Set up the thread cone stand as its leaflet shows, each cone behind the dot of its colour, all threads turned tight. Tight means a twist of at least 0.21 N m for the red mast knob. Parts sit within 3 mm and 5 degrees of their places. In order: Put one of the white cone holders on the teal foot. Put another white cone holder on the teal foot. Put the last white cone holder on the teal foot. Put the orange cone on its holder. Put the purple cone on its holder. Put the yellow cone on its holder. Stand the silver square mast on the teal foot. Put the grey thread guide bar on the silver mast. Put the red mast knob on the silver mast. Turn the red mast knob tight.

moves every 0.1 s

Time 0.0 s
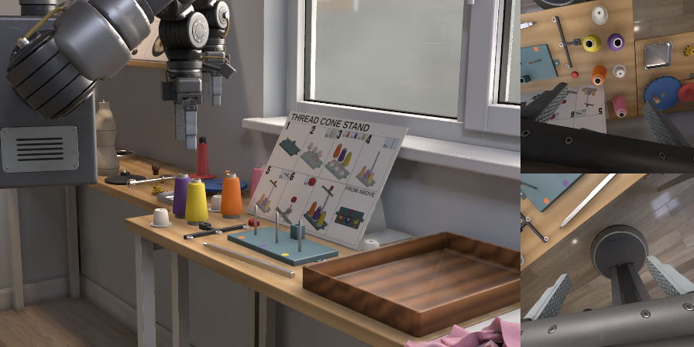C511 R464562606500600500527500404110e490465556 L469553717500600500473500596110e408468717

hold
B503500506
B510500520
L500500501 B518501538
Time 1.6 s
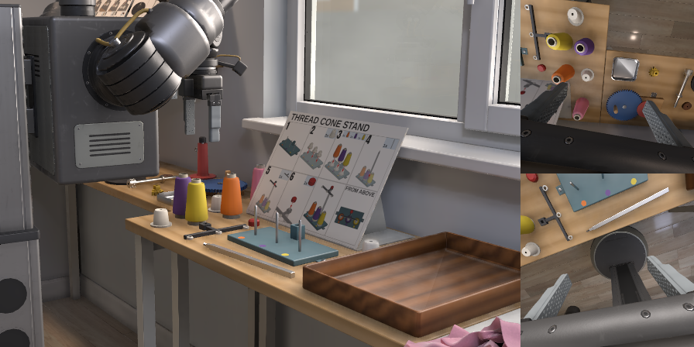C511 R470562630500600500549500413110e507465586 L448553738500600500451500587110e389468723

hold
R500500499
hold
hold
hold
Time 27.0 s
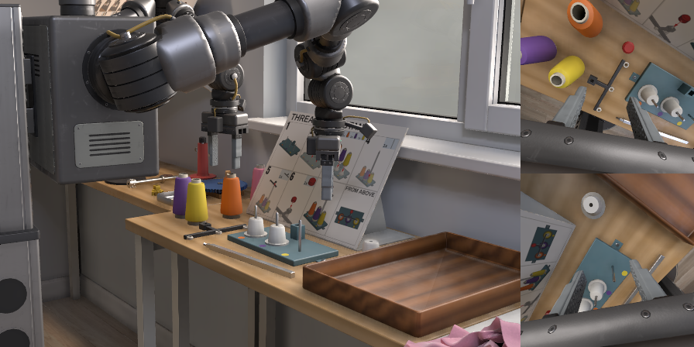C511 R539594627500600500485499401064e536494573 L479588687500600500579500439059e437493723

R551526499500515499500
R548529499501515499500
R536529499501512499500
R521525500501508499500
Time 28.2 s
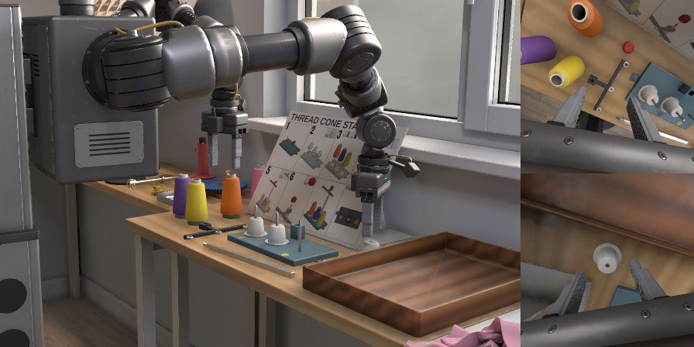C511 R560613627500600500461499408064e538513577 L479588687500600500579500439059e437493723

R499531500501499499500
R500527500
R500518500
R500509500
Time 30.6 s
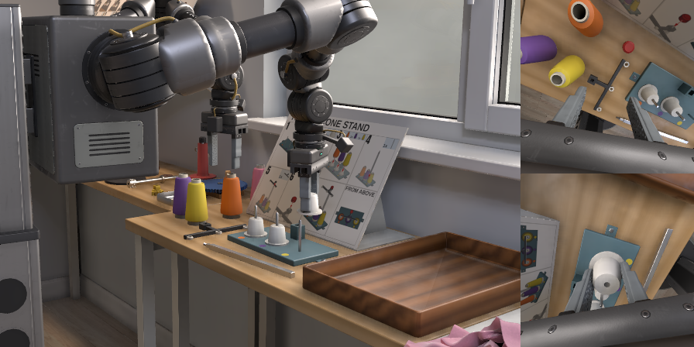C511 R525599629501600501462501408038e536499576 L479588687500600500579500439059e437493723

R481507501
R492508500
R498504500 L501500500
hold
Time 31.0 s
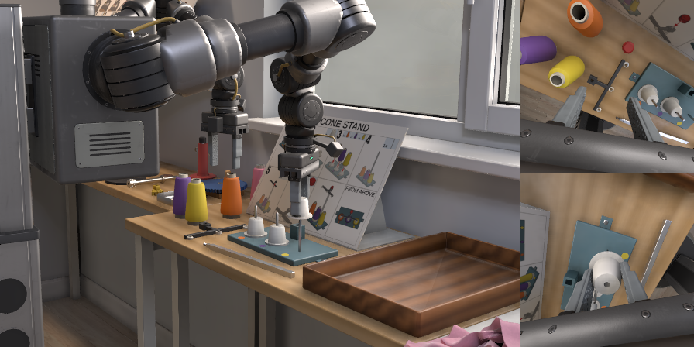C511 R522602629501600500461500408038e536501578 L479588687500600500579500439059e437493723

hold
R500503500
R501508500
R501513499
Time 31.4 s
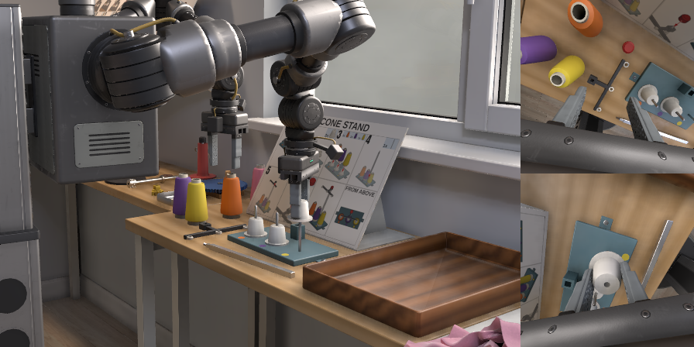C511 R522604629501600500461500408038e536502578 L479588687500600500579500439059e437493723

R500516499
R499523500
R499530500
R500531500
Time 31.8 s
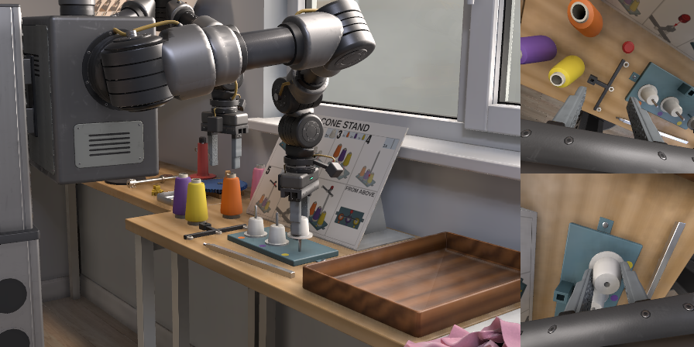C511 R522614629501600500461500408038e536509580 L479588687500600500579500439059e437493723

R499526500
R500517500
R500511500
R500505500
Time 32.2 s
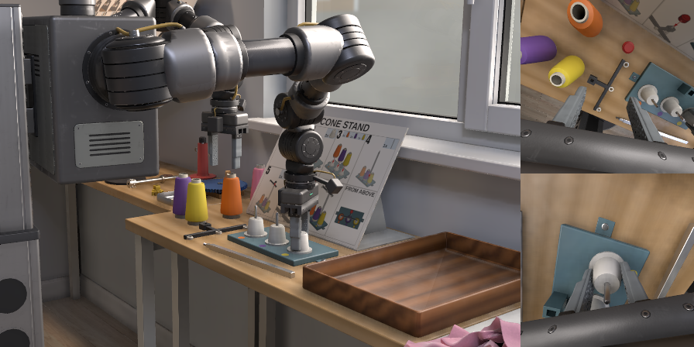C511 R522621629501600500462500408038e536515581 L479588687500600500579500439059e437493723

hold
hold
R500500500500500500516
hold
hold
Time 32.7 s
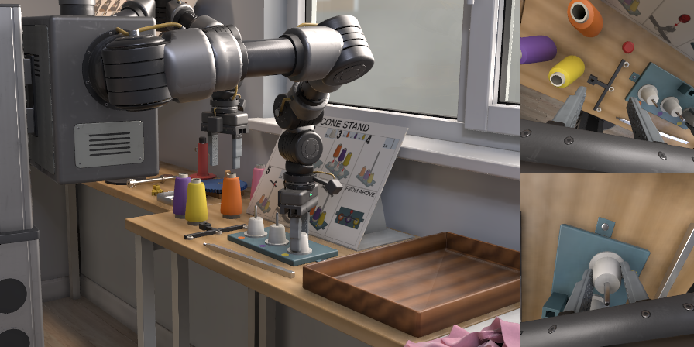C511 R522621629501600500462500408046e536516581 L479588687500600500579500439059e437493723

hold
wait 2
R500498500 L500500501500500500512
R500493500 L501502508
R500484500 L501504517e493501504
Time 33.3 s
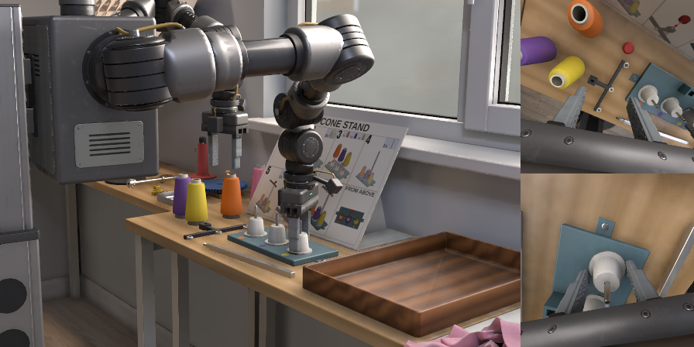C511 R522620629501600500462500408054e536515581 L479589688500600500579500439062e437493724

R500471498 L503508531
R500459495 L504511543
R503454485 L504513551
R505458475499500501506e506464471 L505512549
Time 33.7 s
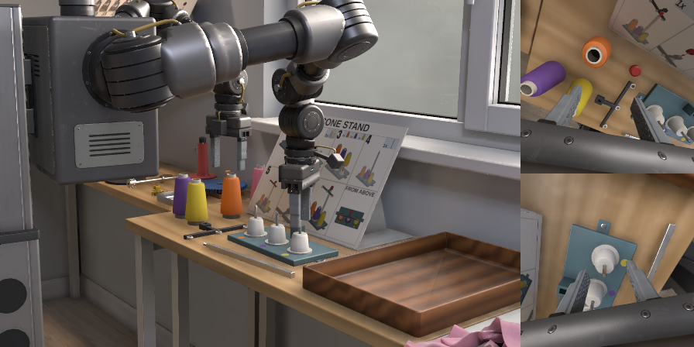C511 R523605626501600500461501408054e537503575 L481593704500600499579500439071e431497728

R508468463e509470462 L504510537
R510477454e511478456 L503506524
R511485450e511485453 L501502512
R512488449500500500500 L501500504
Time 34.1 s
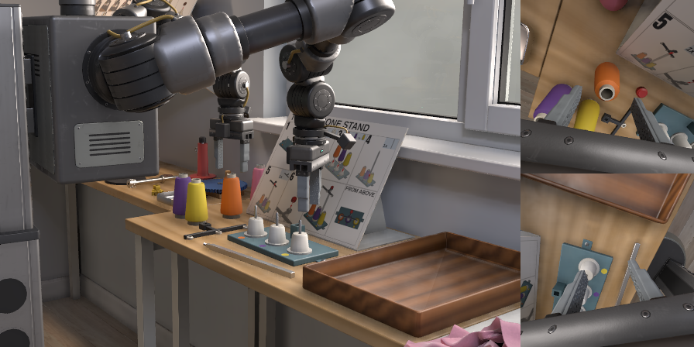C511 R527594609500600500462500408060e541493558 L482596716500600499579500439071e429499730

R511490449
R511490449
R511490451
R510491455
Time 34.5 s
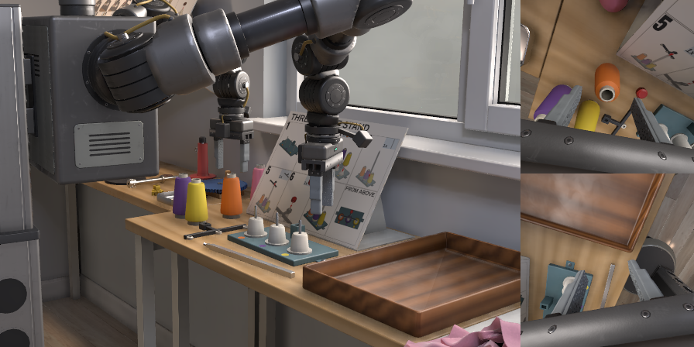C511 R531590588500600501462501408060e544490536 L482596716500600499579500439071e429499730

R507493466
R504495477e496495479
R502497489
hold
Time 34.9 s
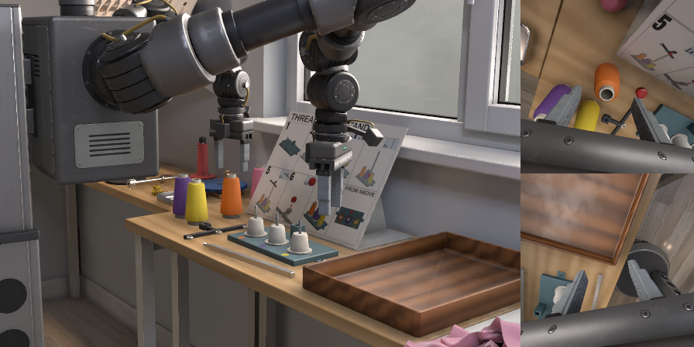C511 R533588578500600500462500408060e543489525 L482596716500600500579500439071e429499730

hold
hold
hold
L500508499
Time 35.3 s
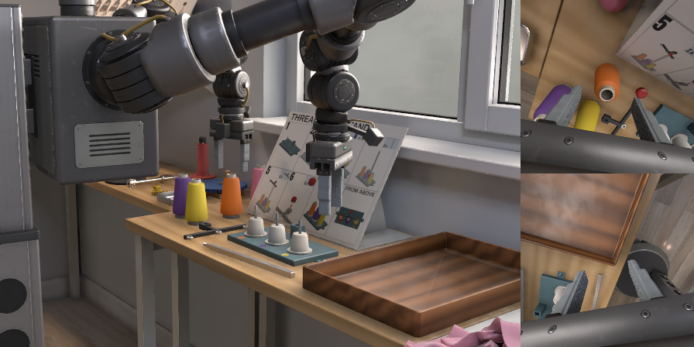C511 R534588578500600500462500408060e543489525 L482596716500600500579500439071e429499730

L500517499
L499525500
L500528500
L500525500
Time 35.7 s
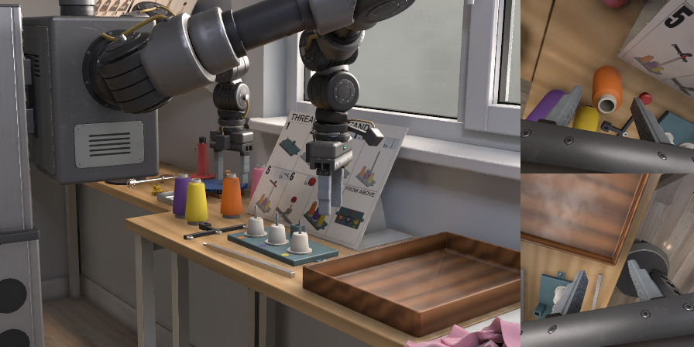C511 R534588578500600500462500408060e543489525 L482605716500600500579500439071e431505730

L500517500e505507499
L500508500e503503499
Le500500500
hold
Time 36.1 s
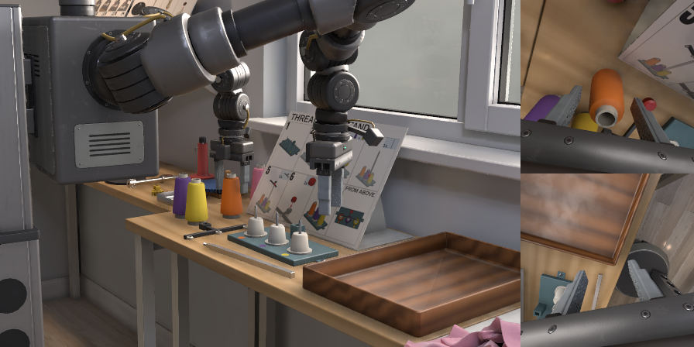C511 R534588578500600500462500408060e543489525 L482610715500600500579500439071e432508730

R500500500 L499499500501500500460
L499500500501500500460
L500500499500500500460
L500500499500500500460
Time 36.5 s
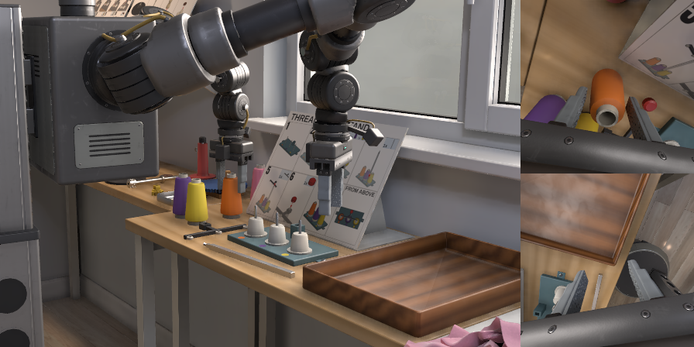C511 R534588578500600500462500408060e543489525 L482610715500600500579500439050e432507730

L500500500500500500460
L500500500500500500490
L500499500500500500490
L500492499500500500490
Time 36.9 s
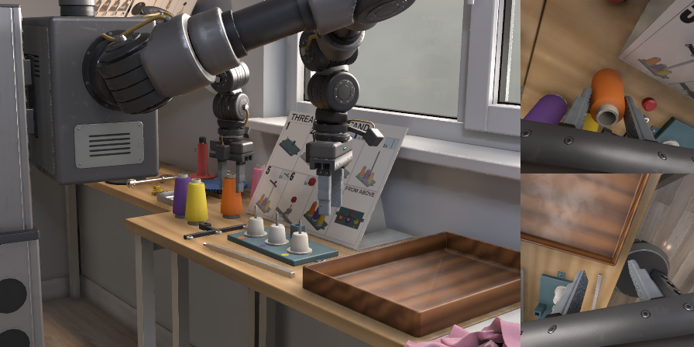C511 R534588578500600500462500408060e543489525 L482609715500600500579500439045e432507730

L502483495
L506475480
L510472464
L514473453
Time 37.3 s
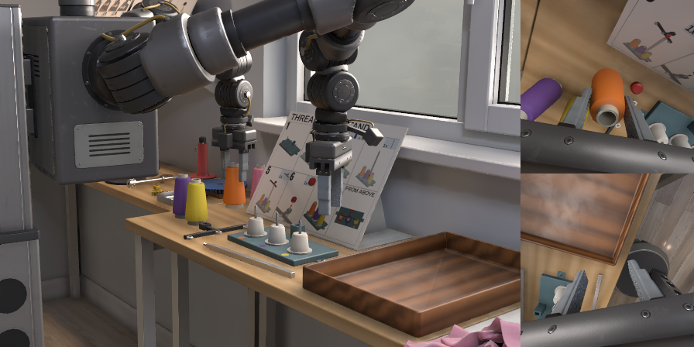C511 R533588578500600500462500408060e543489525 L485599705500600500579500439045e434502728

L516476449
L515478448e528483477
L514478449e528482474
L515478449e527483473
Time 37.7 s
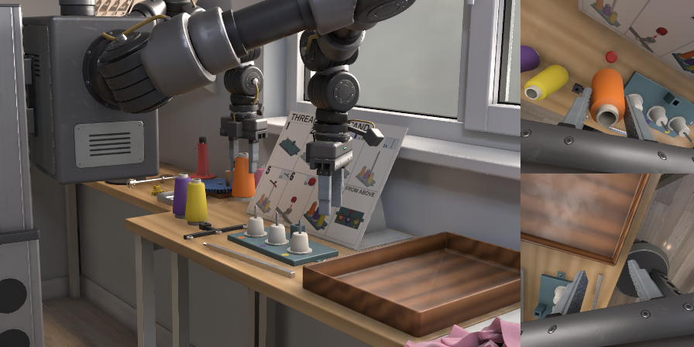C511 R534588578500600500462500408060e543489525 L491590684500600501579500439045e446495719

L515479448e528486470
L516482448e528487468
L514488451e527492468
L510499465e520500478
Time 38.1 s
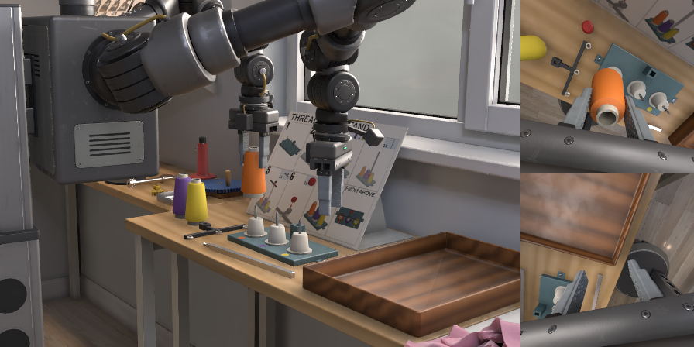C511 R534588578500600500462500408060e543489525 L497584664500600501579501439045e457490706

L505508480e514507487
L502508492e506505496
hold
hold
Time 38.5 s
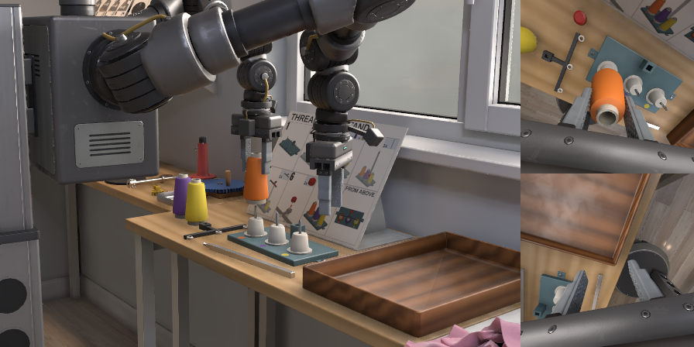C511 R534588578500600500462500408060e543489525 L498586661500600500579500439044e461492702

hold
hold
L500506500
L500513501
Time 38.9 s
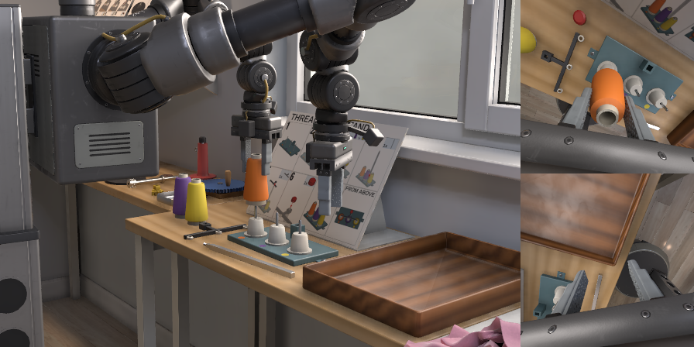C511 R534588578500600500462500408060e543489525 L498588660500600500579500439044e461492702

L500523500
L500531500
L500533500
L500529501
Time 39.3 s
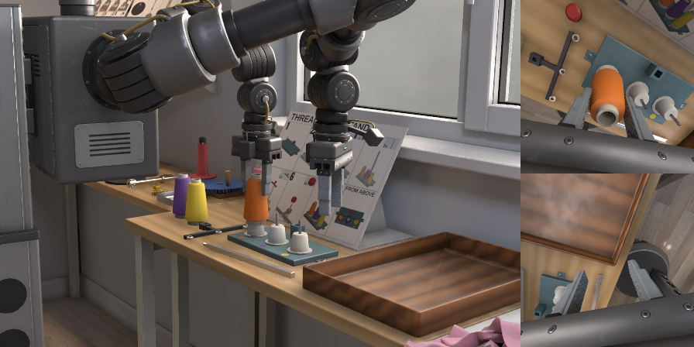C511 R534588578500600500462500408060e543489525 L498600660500600500579500439044e464501702

L499521500
L499513500
L500505500
hold
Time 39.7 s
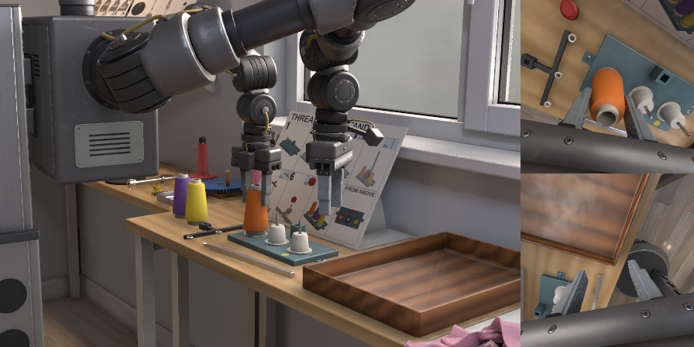C511 R534588578500600500462500408060e543489525 L498605661500600500579500439044e465506702

hold
L500501500500500500517
hold
hold
L500500500
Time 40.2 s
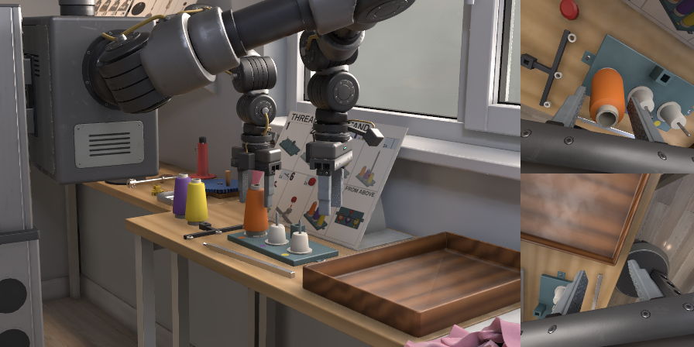C511 R534588578500600500462500408060e543489525 L498605661500600500579500439061e465506702

hold
hold
L500495500
L500488500
L498476502e493479502
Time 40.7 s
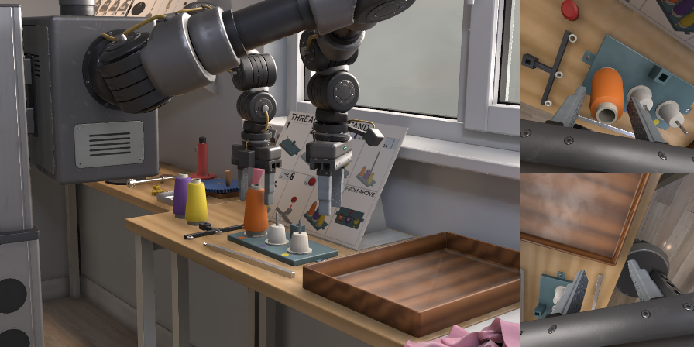C511 R534588578500600500462500408060e543489525 L498603661500600500579500439061e465505702

L495464504e488470504
L488463514500500500510
L477475527
L468490538
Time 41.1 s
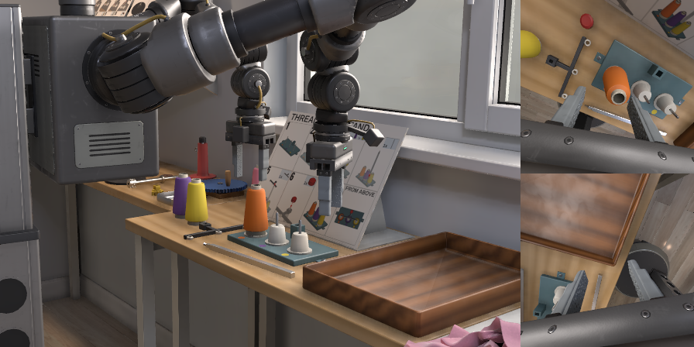C511 R534588577500600500462500408060e543489525 L493590666500600500579500439063e457494708

L464500542
L464505542e459502535
L465506541e458502531
L465506541
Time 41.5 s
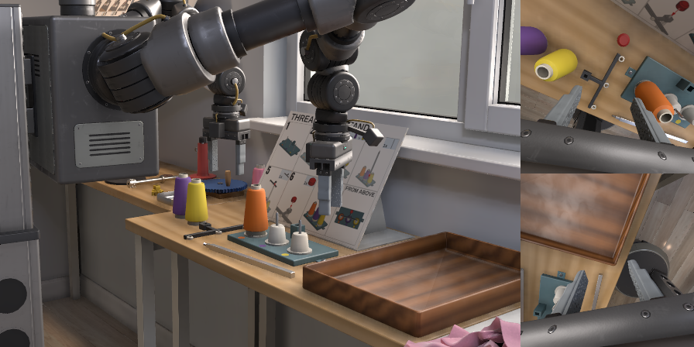C511 R534588578500600500462500408060e543489525 L479591684500600500579500439071e440495722

L464506540
L464506541
L464506542
L465506541e449508519
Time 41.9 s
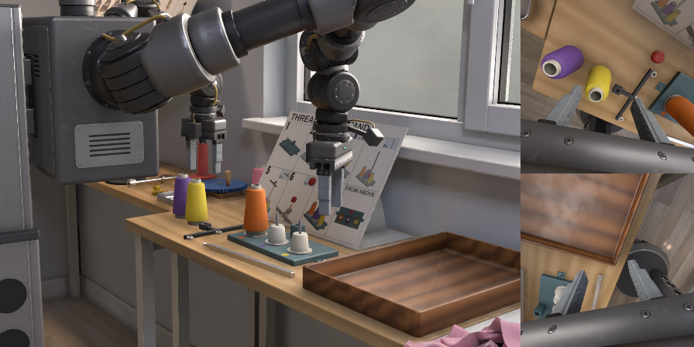C511 R534588578500600500462500408060e543489525 L464594701500600500579500439071e419499733

L466505539e450507515
L471504533e457507511
L480503523
L488502514
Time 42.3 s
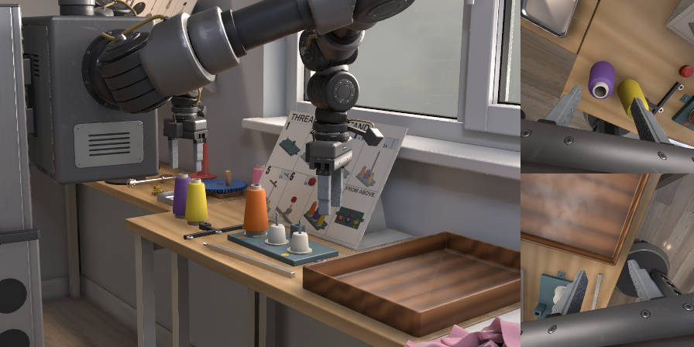C511 R533588578500600500462500408060e543489525 L452595714500600500579500439071e402502738

hold
hold
hold
hold
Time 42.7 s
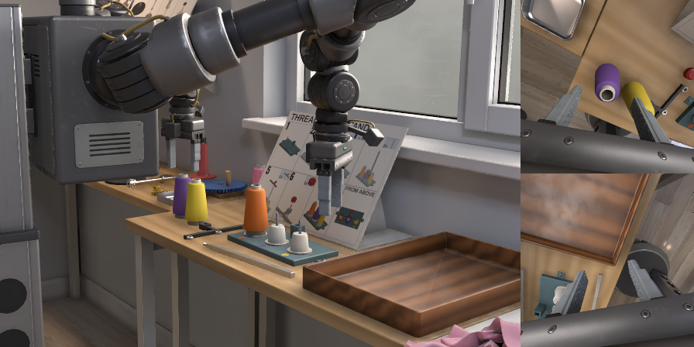C511 R534588578500600500462500408060e543489525 L451596715500600500579500439071e400502738

L500508499500500500496
L500517499
L500526499
L500529500
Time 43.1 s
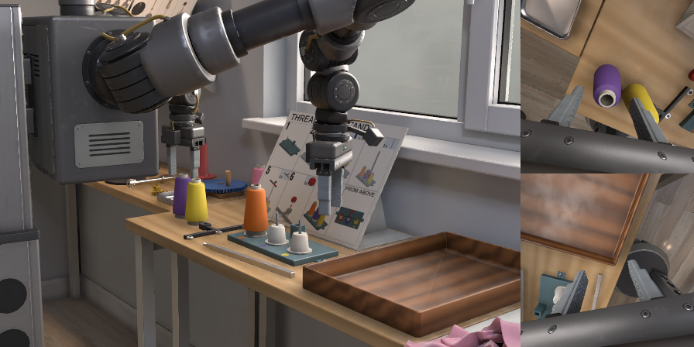C511 R534588578500600500462500408060e543489525 L451602715500600500579500439067e402506739

L500525500e503519503
L500517500e500517503
L500508500
hold
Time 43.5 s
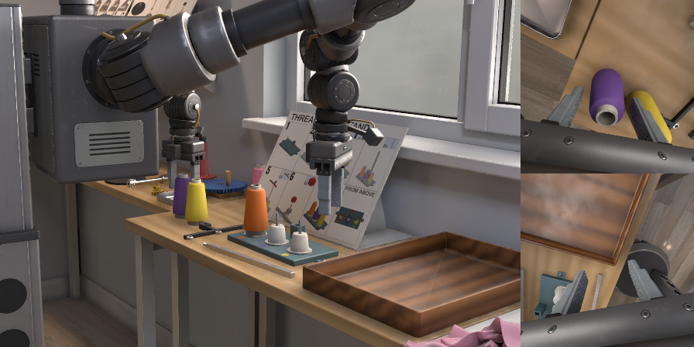C511 R534588578500600500462500408060e543489525 L451610715500600500579500439067e403512740

hold
L500500499500500500460
L500500500500500500460
L500500500500500500460
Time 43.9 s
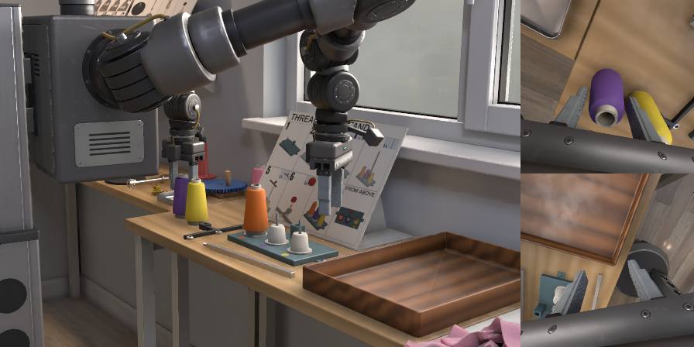C511 R534588578500600500462500408060e543489525 L451610715500600500579500439049e403512740

L500500500500500500460
L500500500500500500460
L500500500500500500490
L499498500500500500490
L500490500500500500490
L500480499
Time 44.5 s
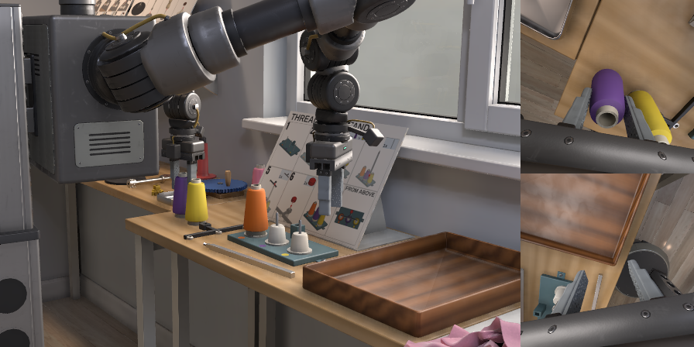C511 R534588578500600500462500408060e543489525 L451608715500600500579500439045e403511740

L502464497
L503450495
L507443492500500500500e498465493
L511443487e505455488
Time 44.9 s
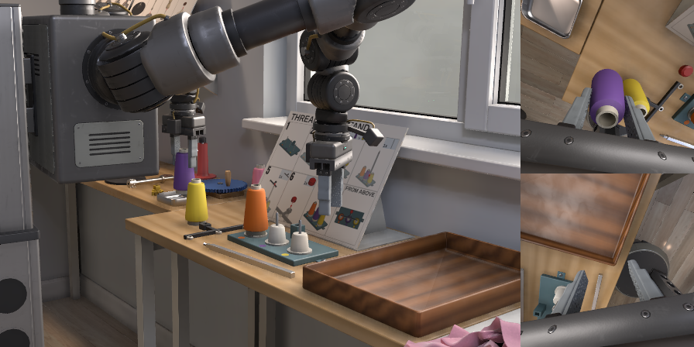C511 R533588578500600500462500408060e543489525 L452590713501600500579499439045e400502738

L517447479e515454484
L523453472e524460482
L529462466e532468481
L533471461e539467476
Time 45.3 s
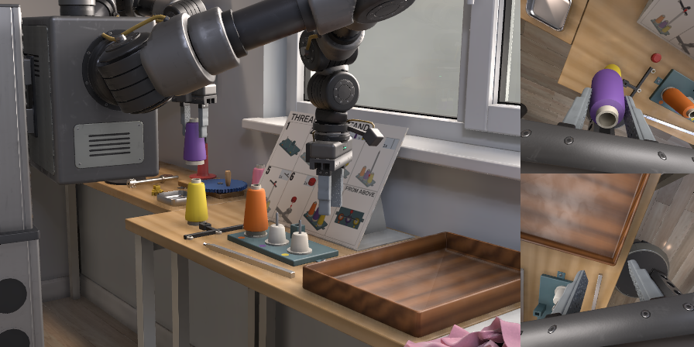C511 R534588578500600500462500408060e543489525 L461571703500600500579500439045e409485731

L536481457e544469471
L538489455e547477470
L538498454e550489470
L538503454e550496470
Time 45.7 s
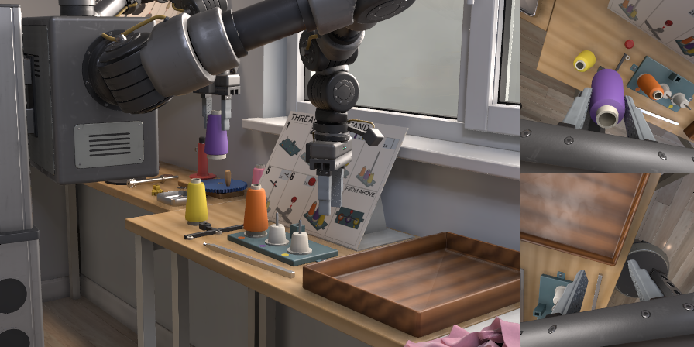C511 R534588578500600500462500408060e543489525 L476566685500600500579501439045e429475719

L538506455e549500468
L538507455e547503466
L538508455e545505464
L538508455e542507462
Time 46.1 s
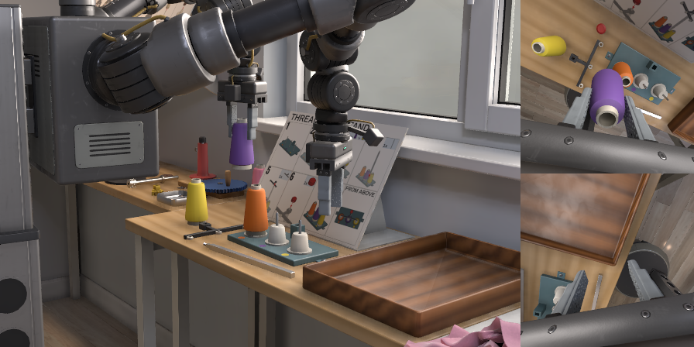C511 R534588578500600500462500408060e543489525 L492569666499600500579500439045e449476705

L537511455e540509460
L535515458e537515462
L530525464e535525469
L524534472
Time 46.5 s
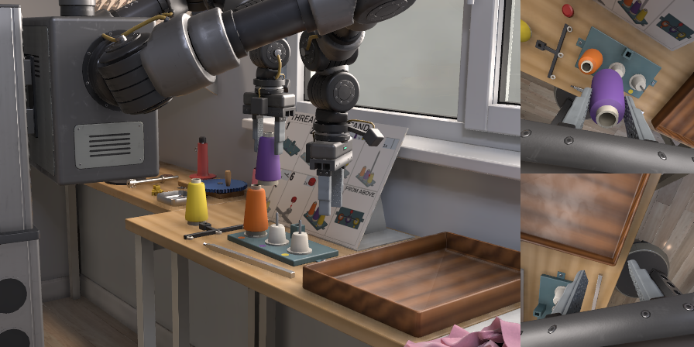C511 R534588578500600500462500408060e543489525 L507575649499600500579501439045e465482689

L514534484
L505526494
L500513500
L499504501
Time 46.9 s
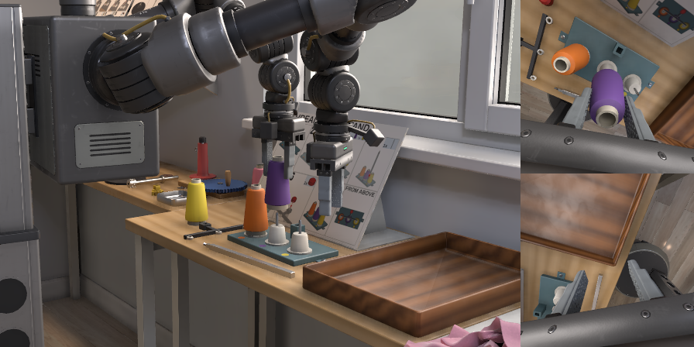C511 R534588578500600500462500408060e543489525 L510586644500600500579500439045e471491685

hold
hold
hold
L500505501
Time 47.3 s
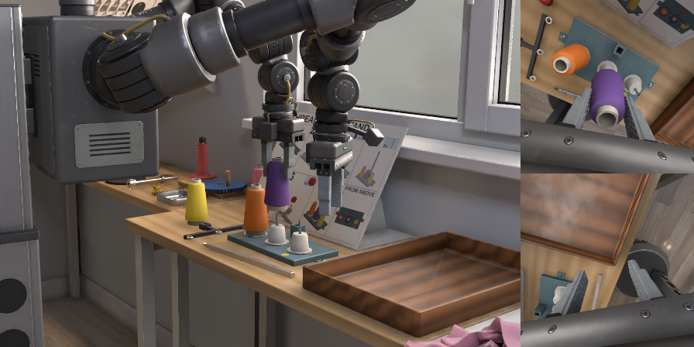C511 R534588578500600500462500408060e543489525 L510586644500600500579500439045e471491685

L500513502
L500524502
L501531501
L500533500
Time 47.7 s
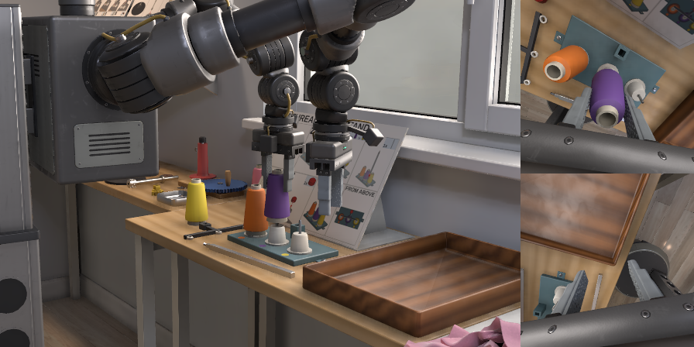C511 R534588578500600500462500408060e543489525 L510595645500600500579500439045e473497685

L500530499
L500521499
L499513500
L499505501
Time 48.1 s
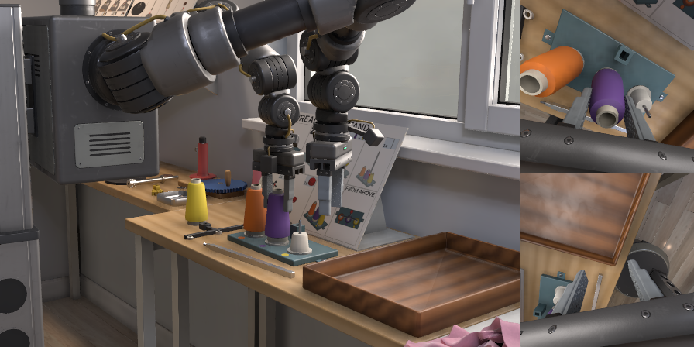C511 R534588578500600500462500408060e543489525 L511605645500600500579500439045e475505685

L499502500
L500500500
hold
hold
L500500500500500500517
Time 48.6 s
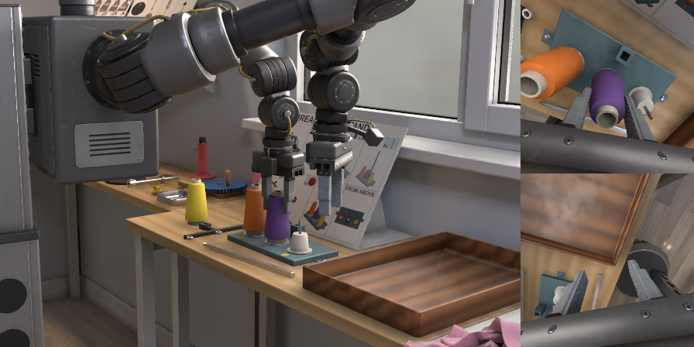C511 R534588578500600500462500408060e543489525 L510605645500600500579500439045e475505685

hold
hold
hold
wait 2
L500495500
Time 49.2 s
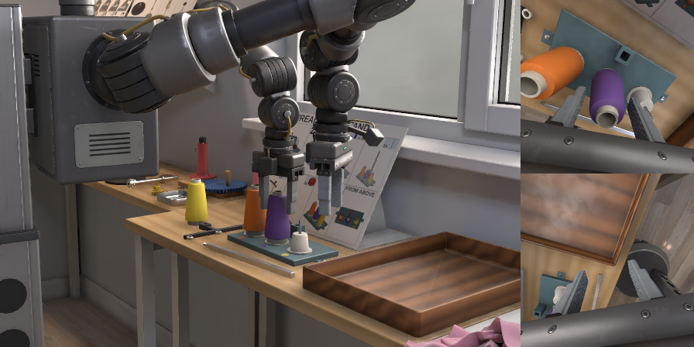C511 R534588578500600500462500408060e543489525 L510605645500600500579500439062e475505685

L500487500e497487500
L499473501e494477501
L497458502e489468504
L491453509e483466512
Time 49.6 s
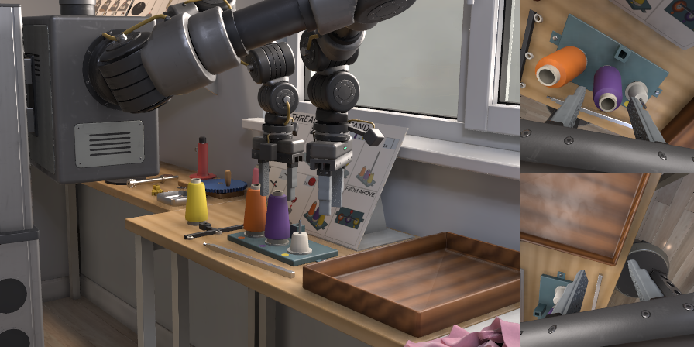C511 R534588578500600500462500408060e543489525 L510595645500600500579500439062e473497686

L481459521e476469523
L471475532500500500510e471479534
L464494540e470493540
L461506543e468501543
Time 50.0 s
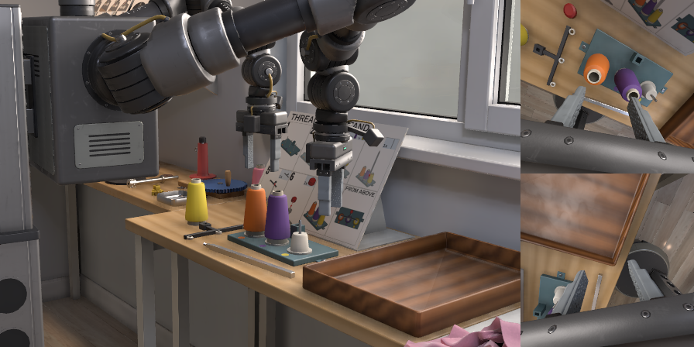C511 R534588578500600500462500408060e543489525 L499584657501600500579499439067e462488698

L461512543e467504541
L462512541
L462512541
L461512542
